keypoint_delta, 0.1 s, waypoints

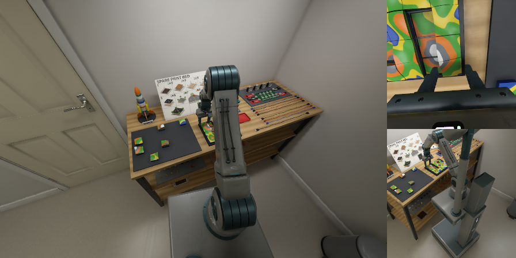R 76 663 640, 0 100 0, -95 0 -32, 55. Base. Camera 715, 0 75 66, 100 0 0

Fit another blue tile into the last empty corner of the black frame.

R497490499502500500502501499 B500500500
